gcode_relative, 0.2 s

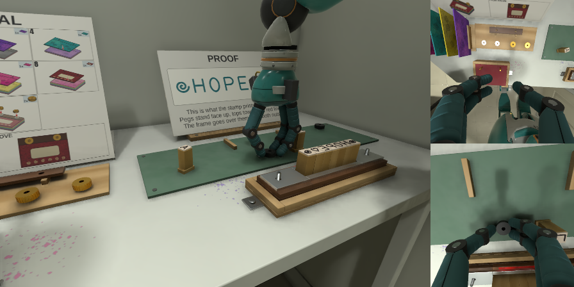R 486 -295 823, 0 0 -100, -2 -100 0, 21, tips 0 -19 145, 12 19 147, -12 18 146. L 436 137 1057, 0 0 -100, 0 -100 0, 34, tips 0 26 145, 12 -25 146, -12 -25 146. Base. Camera 185 -39 990, 84 -39 -38, -42 -91 0

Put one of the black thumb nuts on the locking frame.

T1 G91 G1 X0.0 Y0.0 Z0.0 A0.0 B0.0 C0.0 S21.3
T1 M100 (thumb) 0.0 2.2 1.0
T1 M100 (index) 0.0 -4.0 1.0
T1 M100 (middle) 0.0 -4.8 1.0
T2 G91 G1 X0.0 Y0.0 Z0.0 A0.0 B0.0 C0.0 S34.2
